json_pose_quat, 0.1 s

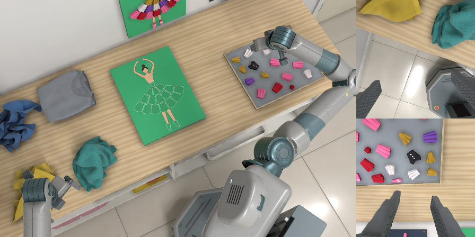R 355 -644 1029, 32 -26 -91, 65 76 1, 56. L 561 323 1104, 0 0 -100, 0 -100 0, 128. Base. Camera 118 228 2479, 21 -27 -94, -81 -59 -1
{"right": {"position": [0.355, -0.644, 1.029], "rotation": [0.201, 0.339, 0.917, -0.068], "gripper": 0.056}, "left": {"position": [0.561, 0.323, 1.104], "rotation": [0.000, 1.000, 0.001, -0.001], "gripper": 0.128}, "base": [0.000, 0.000, 0.000]}

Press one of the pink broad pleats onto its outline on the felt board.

{"right": {"position": [0.314, -0.693, 0.971], "rotation": [0.104, 0.425, 0.898, -0.046]}}
